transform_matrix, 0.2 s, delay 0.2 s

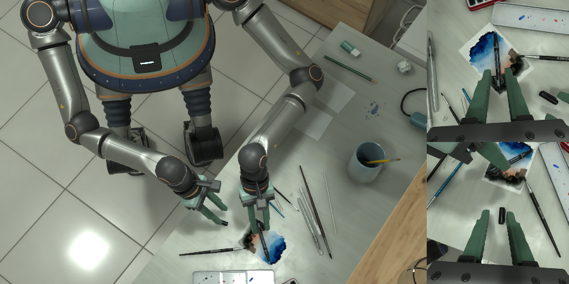R 531 133 41, 26 46 -85, 87 -49 0, 28. L 579 231 37, 47 5 -88, 11 -99 0, 22. Camera 1041 60 1573, -42 5 -90, 15 99 -1
right matrix: 0.417 0.872 0.256 0.531 0.738 -0.490 0.464 0.133 0.530 -0.004 -0.848 0.041; gripper: 0.028
left matrix: 0.874 0.112 0.473 0.579 0.101 -0.994 0.050 0.231 0.476 0.004 -0.879 0.037; gripper: 0.022

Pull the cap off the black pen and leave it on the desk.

right matrix: 0.416 0.874 0.250 0.514 0.743 -0.485 0.462 0.102 0.525 -0.006 -0.851 0.120; gripper: 0.068
left matrix: 0.879 0.112 0.464 0.547 0.101 -0.994 0.050 0.227 0.467 0.003 -0.884 0.118; gripper: 0.064
